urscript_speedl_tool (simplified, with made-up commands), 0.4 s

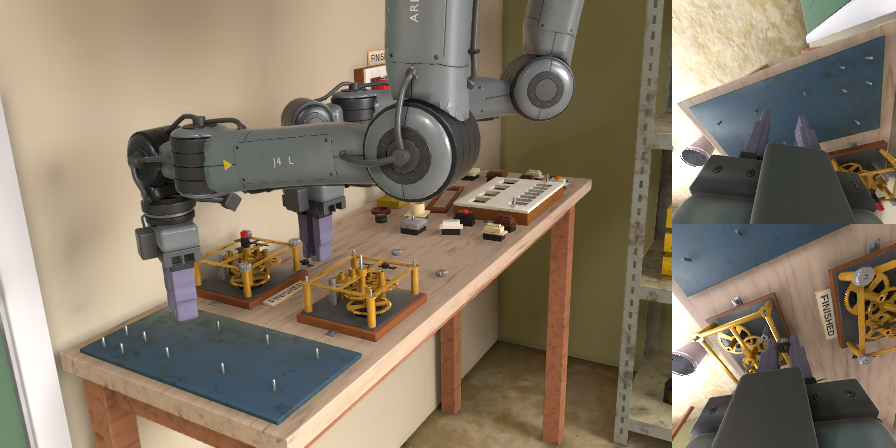R -51 361 1020, 0 100 1, -72 0 69, 19. L -232 365 843, 0 100 0, -43 0 90, 37. Base. Camera 455, -2 30 95, 100 6 0

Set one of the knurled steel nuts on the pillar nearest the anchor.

right: speedl(in_tool([0.098, -0.042, 0.010, 0.00, 0.00, 0.00]), a=5)
right: rq_move(255)
left: speedl(in_tool([0.000, 0.000, 0.000, 0.00, 0.00, 0.00]), a=5)
left: rq_move(155)
set_base([0.000, 0.000, 0.000])
